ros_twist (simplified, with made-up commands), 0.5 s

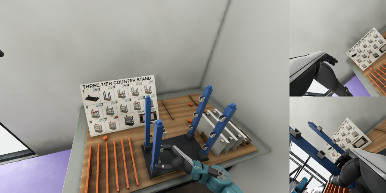R 326 -125 964, 7 100 3, 100 -7 -2, 35, tips 16 22 124, 22 72 125, 5 72 125. L 418 221 1355, 0 0 -100, -100 0 0, 96, tips 15 12 123, 21 -106 124, 4 -106 125. Base. Head -16 38. Camera 131 -24 1437, 76 -22 -61, -27 -96 0

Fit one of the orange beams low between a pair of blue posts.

right_twist: {linear: {x: -0.001, y: -0.019, z: 0.000}, angular: {x: 0.00, y: 0.00, z: 0.00}}
right_gripper: {position: 0.037}
right_thumb: {thumb_x: 0.000, thumb_y: 0.000, thumb_z: 0.000}
right_index: {index_x: -0.002, index_y: 0.001, index_z: 0.000}
right_middle: {middle_x: -0.002, middle_y: 0.001, middle_z: 0.001}
left_twist: {linear: {x: 0.000, y: 0.000, z: 0.000}, angular: {x: 0.00, y: 0.00, z: 0.00}}
left_gripper: {position: 0.096}
left_thumb: {thumb_x: 0.000, thumb_y: 0.000, thumb_z: 0.000}
left_index: {index_x: 0.000, index_y: 0.000, index_z: 0.000}
left_middle: {middle_x: 0.000, middle_y: 0.000, middle_z: 0.000}
cmd_vel: {linear: {x: 0.000, y: 0.000}, angular: {z: 0.000}}
head: {pan: 0.00, tilt: 0.00}
